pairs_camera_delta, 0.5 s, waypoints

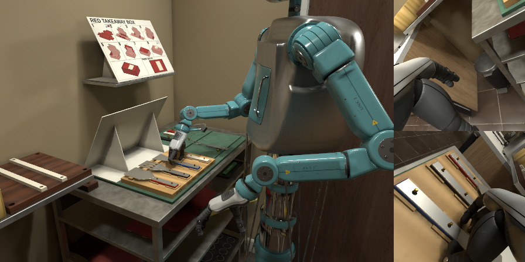R -88 140 1245, -6 93 35, -49 28 -83, 21, tips 17 22 107, 17 71 108, 6 43 74. L 70 280 813, 0 95 32, 100 0 1, 96, tips 15 12 123, 21 -106 124, 4 -106 125. Base. Camera 1432, 0 -95 -32

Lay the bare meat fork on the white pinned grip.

R: position x=+6 y=-27 z=-1 rotation rx=-0.3 ry=+0.5 rz=-0.2 grip=-1 thumb thumb_x=+0 thumb_y=+1 thumb_z=+0 index index_x=+0 index_y=+0 index_z=+0 middle middle_x=+0 middle_y=+0 middle_z=+0 | base forward=+0 left=+0 turn_left=+0.0
